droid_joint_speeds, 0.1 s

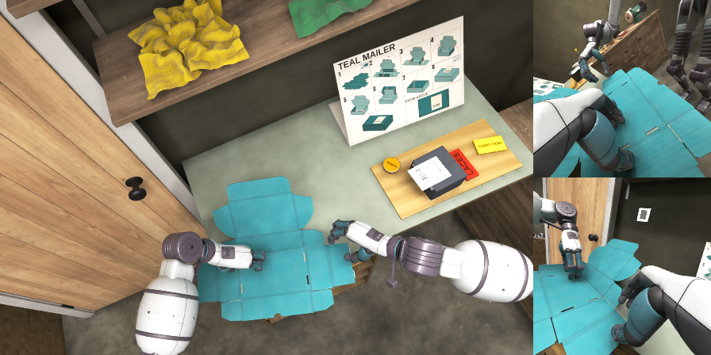R joints 51 43 -51 124 28 -48 52, 607 8 47, 12 47 -87, 89 33 30, 45, tips 21 25 153, 30 91 155, 6 91 155. L joints 66 54 -46 91 101 -84 -76, 655 307 23, 1 -1 -100, 19 98 0, 59, tips 22 -18 153, 30 -97 155, 6 -97 155. Torso joints 486. Base. Camera 335 148 1200, 44 0 -90, -29 -95 -15

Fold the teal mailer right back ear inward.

[-0.12, -0.13, 0.24, -0.22, 0.17, 0.07, 0.38, 0.62, 0.000, 0.000, 0.000, 0.000, 0.000, 0.000, 0.000, 0.000, 0.000, 0.00, 0.01, 0.01, 0.01, 0.01, 0.00, 0.00, 0.51, 0.000, 0.000, 0.000, 0.000, 0.000, 0.000, 0.000, 0.000, 0.000, -0.002, 0.000, 0.000, 0.00]
